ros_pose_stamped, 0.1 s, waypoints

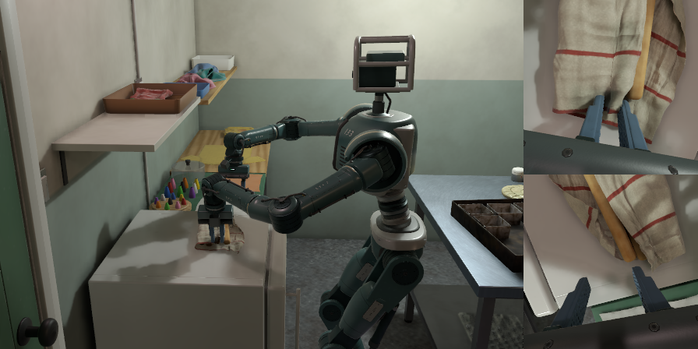R 525 -85 87, 0 17 -98, 100 0 0, 56. L 538 160 33, 1 -21 -98, -100 -10 1, 19. Base. Camera 203 1672 773, 12 -94 -32, -99 -12 0
right_pose: {position: {x: 0.5255, y: -0.0846, z: 0.0866}, orientation: {x: -0.703, y: -0.706, z: -0.061, w: 0.062}}
right_gripper: {position: 0.0558}
left_pose: {position: {x: 0.5375, y: 0.1596, z: 0.0330}, orientation: {x: 0.737, y: -0.668, z: 0.074, w: 0.073}}
left_gripper: {position: 0.0194}
base: {forward: 0.0000, left: 0.0000, turn_left: 0.000}

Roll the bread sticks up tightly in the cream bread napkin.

right_pose: {position: {x: 0.5254, y: -0.0839, z: 0.0865}, orientation: {x: -0.703, y: -0.706, z: -0.062, w: 0.061}}
left_pose: {position: {x: 0.5370, y: 0.1591, z: 0.0331}, orientation: {x: 0.737, y: -0.667, z: 0.078, w: 0.074}}
left_gripper: {position: 0.0164}
